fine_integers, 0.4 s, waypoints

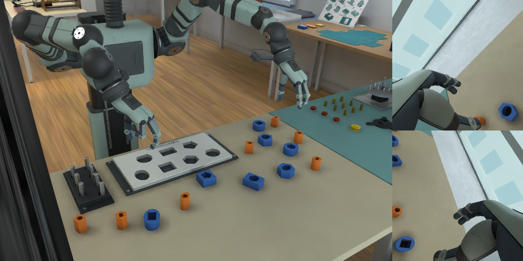R 646 -147 265, -1 0 -100, 84 54 -1, 58, tips 13 4 104, 20 75 106, 5 75 105, -8 34 56. L 641 334 264, -1 1 -100, -99 -14 1, 59, tips 13 -7 105, 20 -81 107, 5 -75 105, -8 -34 55. Base. Camera 1344 -406 698, -75 44 -49, 50 87 1
64611,-14746,26469,-14985,-27576,104,5822,1255,396,10435,1968,7483,10554,515,7473,10504,-827,3373,5560,64083,33364,26379,-23752,20560,139,5854,1295,-704,10514,1955,-8109,10666,517,-7526,10529,-841,-3383,5474,0,0,0

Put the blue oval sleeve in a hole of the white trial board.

65699,-14002,16341,-11069,-29373,-65,5947,1284,305,10406,1964,7504,10550,517,7499,10527,-852,3388,5598,66021,34345,16398,-24359,19732,124,6582,1273,66,10452,1960,-7930,10497,530,-7855,10525,-765,-3380,5573,45,-54,-5
